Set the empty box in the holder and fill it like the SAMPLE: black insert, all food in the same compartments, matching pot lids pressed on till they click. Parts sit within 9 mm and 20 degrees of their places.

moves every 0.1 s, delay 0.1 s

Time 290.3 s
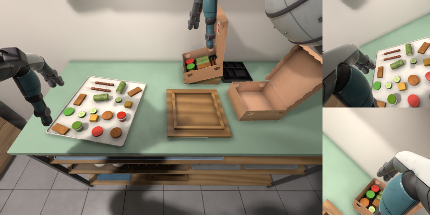C551 R530560379500600499474501597119t521486652i530630654m506630655e629563317 L421576318500600500526500403119t521514652i530370654m506370654e352592243 E485551

hold
R496494499 L495496497e492492493
R490484499 L487491491e481478481
R481471497 L475484482e474471467
R472461495 L465479475e474473456
R464457494e464471531 L459477470
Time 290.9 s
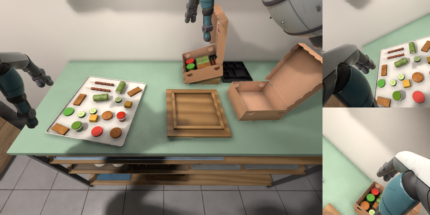C551 R523550378500600500474500597119t521486652i530630654m506630655e621560324 L412571312499600500526501403119t521514652i530370654m506370654e343582232 E485551

R459458495e471455527 L458479468
R461466495e480449519 L461483468
R465477495e486454512 L466487470500500499500
R469486495e487463508 L471490473e494488447
R476493497e491473505 L474494476e500501458
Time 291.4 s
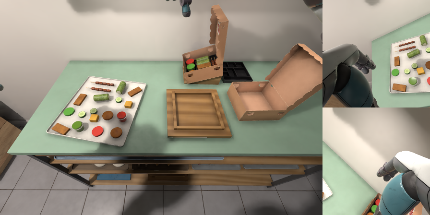C551 R505535376501600499474501597119t521486652i530630654m506630655e610538334 L393562297500600501526501403119t521514652i530370654m506370654e335572201 E485551

R483497499e494482503 L475497478499500500500e505514471
R487500500e497486501 L476498478
R490500499e497490501 L475499475
Re500495500 L470501469
L464503463
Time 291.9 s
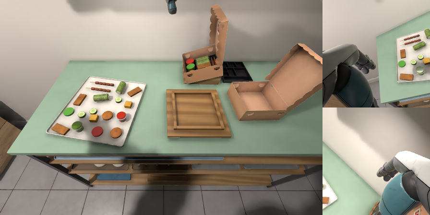C551 R498534375500600499474501597119t521486652i530630654m506630655e607531335 L380561283500600501526501403119t521514652i530370654m506370654e341586190 E485551

R500499500 L462503461
L462503460e519528473
L461502461499501500500e515511458
L460500460e512499448
L460500460e512494446
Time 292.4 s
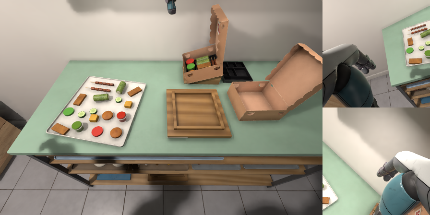C551 R498534375500600499474501597119t521486652i530630654m506630655e608531335 L360562263501600501525501403119t521514652i530370654m506370654e351599173 E485551

L461499461e512490449
L464499464e512490454
L468498469e511490461
L476499477e509489469
L483499485e506489476
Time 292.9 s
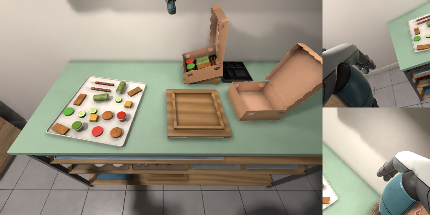C551 R498534375500600500474500597119t521486652i530630654m506630655e608531335 L343562246501600500525500403119t521514652i530370654m506370654e357595152 E485551

L492500492e503494487
Le501498495
hold
hold
hold
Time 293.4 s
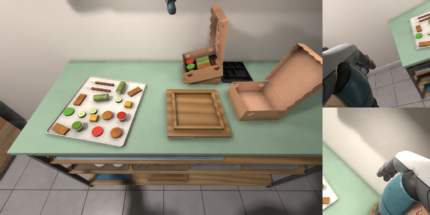C551 R498534375500600500474501597119t521486652i530630654m506630655e608531335 L341562244500600500525500403119t521514652i530370654m506370654e358593148 E485551

B500498496
B498494488
B497488476
B495481464
B493476453
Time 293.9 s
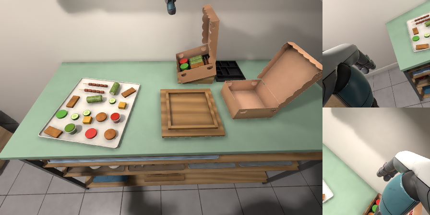C551 R498534375501600500474501597119t521486652i530630654m506630655e608531335 L341562244501600500525500403119t521514652i530370654m506370654e359593148 E485551

B491471444
B490468436
B490465431
B489464427
B488462425
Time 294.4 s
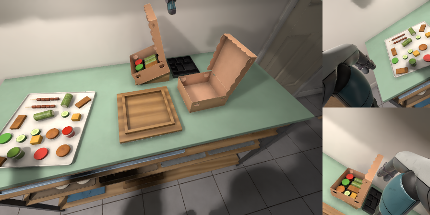C551 R498534375500600500474501597119t521486652i530630654m506630655e608531335 L341562244500600500525500403119t521514652i530370654m506370654e358593148 E485551

B488462425
B489463427
B489466431
B490469437
B492473446
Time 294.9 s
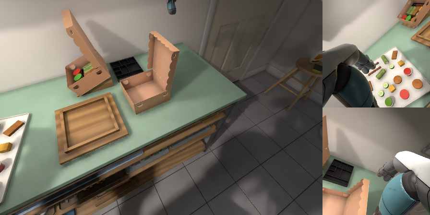C551 R498534375500600499474501597119t521486652i530630654m506630655e607531335 L341561244500600499525499403119t521514652i530370654m506370654e358593148 E485551

B494477455
B495483465
B497488477
B499494489
hold
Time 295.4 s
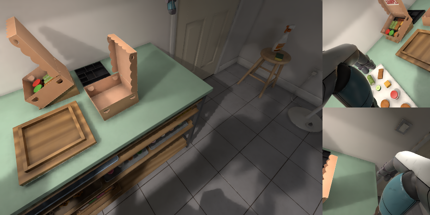C551 R498534375500600500474500597119t521486652i530630654m506630655e607531335 L341561244500600499525500403119t521514652i530370654m506370654e357593148 E485551

hold
hold
hold
hold
hold
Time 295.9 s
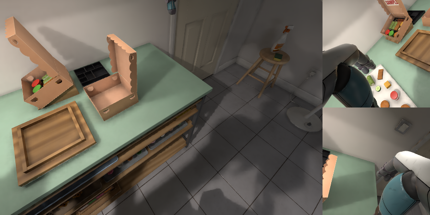C551 R498534375500600500474500597119t521486652i530630654m506630655e607531335 L341562244500600500525500403119t521514652i530370654m506370654e358593148 E485551

hold
hold
R491502491t500502501i500498501m500497500 L495500499e500497497
R482504481500501500500t500506501i500494501m500494500e491490504 L491500498e501495493
R469510472500503500500t500509501i500491501m500491500e484480506 L492501498e501495493
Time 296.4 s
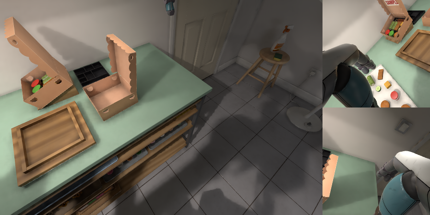C551 R495535371500600499475501597117t521489653i530626655m506627654e605530336 L339562243500600500525499403119t521514652i530370654m506370654e358592147 E485551

R460515469500506500500t500510501i500490500m500490500e477472508 Le501498496
R455523470500508500500t500510500i500491500m500489500e469471510 Le500500500
R455528474500509500500t500510500i500491500m500489500e464471510
R456533477500511500500t500510500i500490500m500489500e459472510
R456535480500512500500t500511500i500489500m500490500e454474510
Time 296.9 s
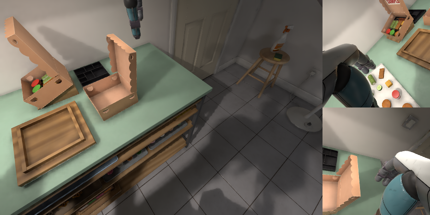C551 R474547357501600500489500599084t522506653i530610655m506610654e590515340 L339561243500600500525500403119t521514652i530370654m506370654e358592146 E485551

R456536483500513501500t500511500i500489500m500490500e449474508
R457538486500513501500t500510500i500490500m500489500e447476506
R457539488500514500500t500509500i500490500m500489500e443476504 L499500500
R458540490500516500500t500509500i500489500m500489500e438479502
R458542493500518500500t500509500i500494500m500494500e435481499
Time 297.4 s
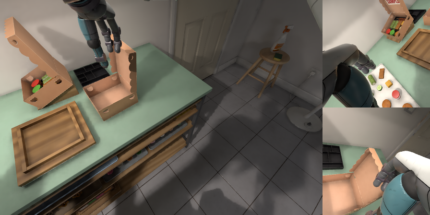C551 R452567350500600500514500599051t522521653i530593655m506593655e561503343 L339562243500600500525500403119t521514652i530370654m506370654e358592146 E485551

R459542496500519500500t500509500i500495500m500495500
R460543499500520500500t500503500i500496500m500496500e438523504 L500500500
R461544501500522501500t500503500
R462545505501524501500t500506499i500494499m500497500
R464545507501526500500t500501500i500499500m500499500
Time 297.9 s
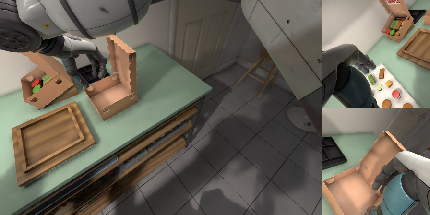C551 R432589350500600499550501587036t522530653i530585655m506586654e529512343 L339562243500600500525500403119t521514652i530370654m506370654e358592146 E485551

R467543509501525500500i500501500
R471538510501523500500t500498500
R479529510501519500500e467537493
R487520508500513500500e481536496
R494511504500507500500e492523498
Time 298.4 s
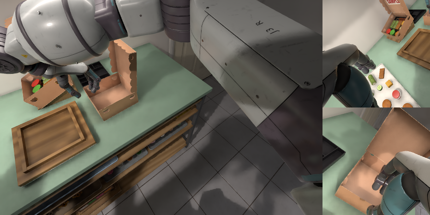C551 R419606354501600499578500563036t522529653i530586655m506586654e509531340 L339562243500600500525500403119t521514652i530370654m506370654e359592146 E485551

hold
hold
hold
hold
R504507499501498501500
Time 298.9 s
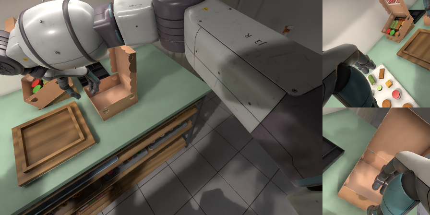C551 R418607355500600500579500561036t522529653i530586655m506586654e508533340 L339562243500600500525500403119t521514652i530370654m506370654e359592146 E485551

R508515497501497501500e507498503
R508524497
R503527498e502518501
R500526500e499522500
R500520500e500516500
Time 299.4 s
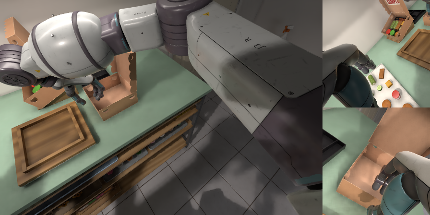C551 R421618354500600500577500563036t522529653i530586655m506586654e510538341 L339562243500600500525500403119t521514652i530370654m506370654e358592146 E485551

R500509500
hold
R500499500
Rt500503500i500496500m500496500
Rt500505500i500495500m500495500
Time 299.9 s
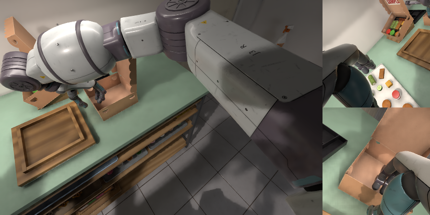C551 R421620354500600501577500563035t522530653i530585655m506585655e510540341 L339561243500600500525500403119t521514652i530370654m506370654e358592146 E485551

Ri500495500m500495500
Rt500504500i500495500m500495500
Rt500503500i500495500m500495500
Rt500503500i500495500m500495500
Rt500504500i500494500m500495500
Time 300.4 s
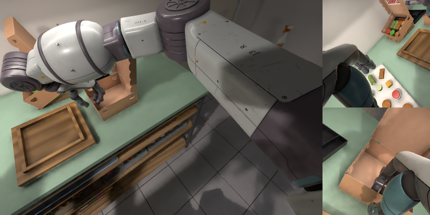C551 R421620354500600501577500563020t522536653i530577655m506576655e510540341 L339561243500600500525500403119t521514652i530370654m506370654e358592146 E485551

Rt500504500i500494500m500495500
Rt499504500i500494500m500495500
Rt499504500i500494500m500495500
Rt500504500i500494500m500495500
Rt500505500i500495500m500495500
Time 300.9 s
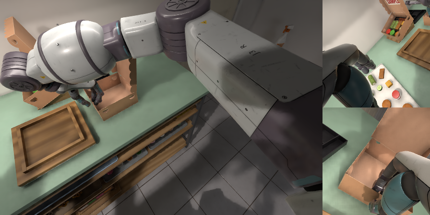C551 R421620354500600501577500563006t521542653i530568655m506568655e510540341 L339561243500600500525500403119t521514652i530370654m506370654e358592146 E485551

Rt500505500m500496500
Rt500505500
Rt500502500
Rt501509497i500491497m500496498
Rt502520492i499484493m500492496
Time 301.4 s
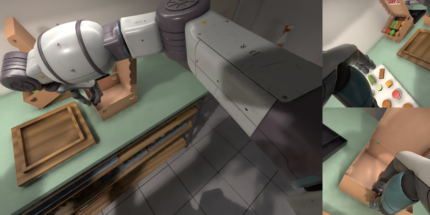C551 R421620354500600501577500563000t521547653i530564655m506565655e510540341 L339561243500600500525500403119t521514652i530370654m506370654e358592146 E485551

Rt503528488i499480491m501490495
Rm501491495
Ri500481491m501491495
R500498500
R500493500
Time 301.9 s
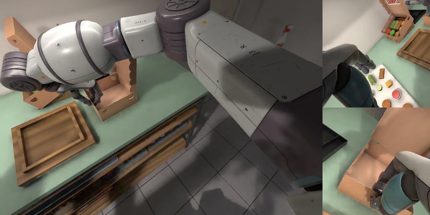C551 R421620354500600501577500563000t522548653i532562654m506564654e510540341 L339561243500600500525500403119t521514652i530370654m506370654e358592146 E485551

R500484499500499500500e500485500
R500472496500498500500e499467499
R500462493500497500500e500457498
R500458492500496500500e501451496
R501458492500496500500e502452495 Le500500500
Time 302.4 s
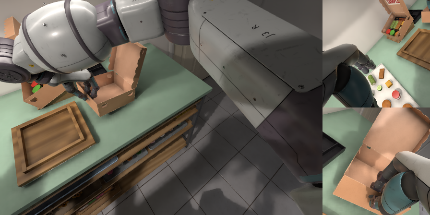C551 R421606352499600501575500566000t522548653i534562654m506565655e510524340 L339562243500600500525500403119t521514652i530370654m506370654e358592146 E485551

R501458492500496500500e503454493
R501464485500493500500e505459493
R502475467500484500500e509467495
R502488450501476501500e510476497
R499496443501472501500
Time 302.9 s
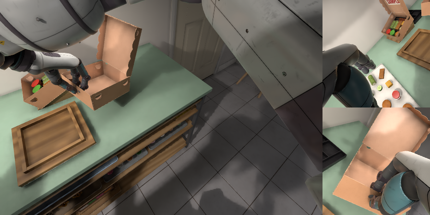C551 R422591339498600502559500581000t522548653i534562654m506565655e513505337 L339562243500600500525500403119t521514652i530370654m506370654e358592146 E485551

R494496445501471502500
R490498446500471502500t503527488m500489494
R487498448500471502500
R485497449500471502500
R484497452500471502500e494501498
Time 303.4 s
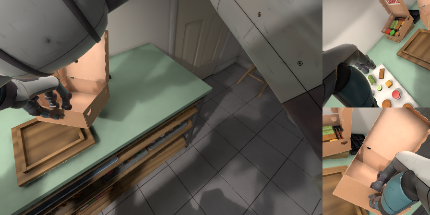C551 R417590311494600501511499599000t522548652i534562654m505564654e512500335 L339562243500600500525500403119t521514652i530370654m506370654e358592146 E485551

R483498457499471502500e498507502
R481498466499470502500e501508503
R479499480499470502500
R477500496499472503500
R475503516498474503500
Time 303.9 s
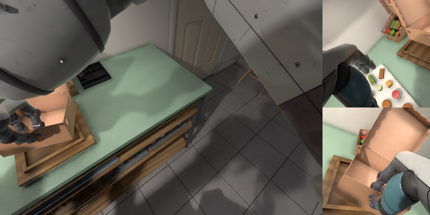C551 R407589297493600497461500592000t522548652i534562654m505564654e513503337 L339562243500600500525500403119t521514652i530370654m506370654e359592146 E485551

R478508526498478503500t504528489i495481491m502488494
R485513523499485502500
R492515513499493502500
R496509505i498480491m500490494
R498503502500500501500
